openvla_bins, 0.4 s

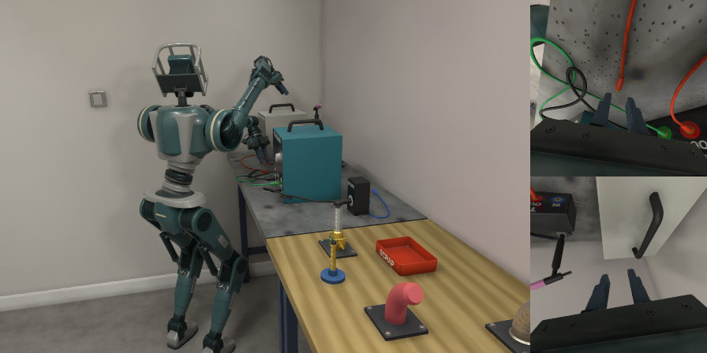R 103 -457 2191, 60 61 52, -48 -26 84, 33. L -4 -80 2028, 32 95 -7, 78 -22 59, 26. Base. Camera 1487, -3 -95 -30

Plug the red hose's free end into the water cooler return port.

128 128 128 128 128 128 75 129 132 129 129 128 130 61 128 128 128
